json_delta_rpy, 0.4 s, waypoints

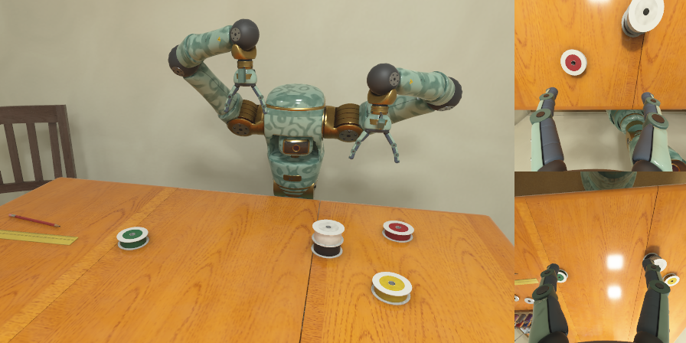R 346 -90 1032, 0 0 -100, 0 100 0, 83, tips 0 -50 96, 0 49 97. L 382 220 942, 13 -1 -99, -6 -100 0, 83, tips 0 50 96, 0 -49 97. Camera 1208 133 1197, -92 -21 -34, -22 98 0

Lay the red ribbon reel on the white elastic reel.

{"right": {"position": {"x": -0.5, "y": 0.1, "z": -0.5}, "rotation": {"roll": 0.0, "pitch": -0.1, "yaw": 0.0}}, "left": {"position": {"x": 16.5, "y": 70.2, "z": -130.8}, "rotation": {"roll": -0.3, "pitch": -12.3, "yaw": -4.9}}}
